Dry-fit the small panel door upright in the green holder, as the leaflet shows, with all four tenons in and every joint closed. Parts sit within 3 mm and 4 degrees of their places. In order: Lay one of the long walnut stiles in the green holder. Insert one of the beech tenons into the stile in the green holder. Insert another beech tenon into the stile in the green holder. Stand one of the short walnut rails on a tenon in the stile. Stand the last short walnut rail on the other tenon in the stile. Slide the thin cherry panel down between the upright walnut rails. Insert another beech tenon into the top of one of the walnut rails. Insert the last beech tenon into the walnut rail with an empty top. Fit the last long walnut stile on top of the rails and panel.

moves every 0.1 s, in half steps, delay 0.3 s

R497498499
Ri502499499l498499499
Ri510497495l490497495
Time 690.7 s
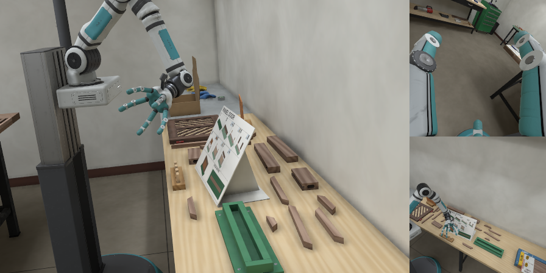C516 R437584617444530423435542563158t500410647i585472647m553573647r447573647l415472647e427475682

Ri519494489l481494489
Ri518494489l482494489
Ri516495489l484495489
Ri512496491l488496491
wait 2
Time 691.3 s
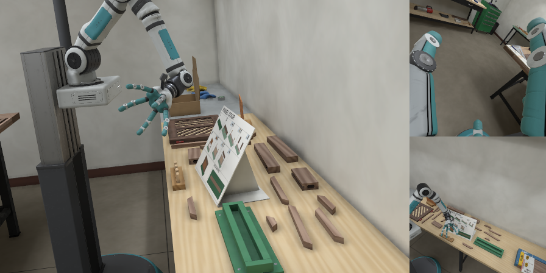C516 R437584617444530423435542563158t500410647i605466636m553573647r447573647l395466636e427475682

hold
R494500501500502496500t500504500m498497500r502497500
R488502502499506494500t500507500m496494500r504494500
R484500504498510488500t500510500m494492500r506492500
R485498506497512481500t500510500m494492500r506492500
R491492512495514475500t500509500m494492500r506492500
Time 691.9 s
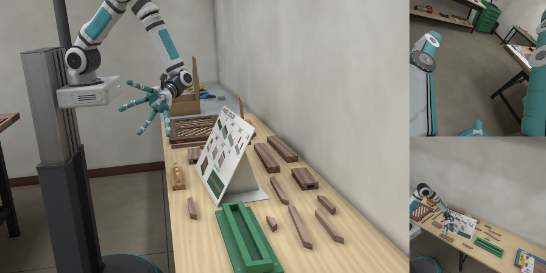C516 R437584618444531423437544564158t500412647i613463629m551571647r449571647l387463629e426475682

R496488518495516471500t500507500m494491500r506491500
R508482523494514469500t500505500m494491500r506491500
R519474526494512469500t500505500m494491500r506491500
R527468528491510468500t500506500m493491500r507491500
R530464529491510468500t500507500m493491500r507491500
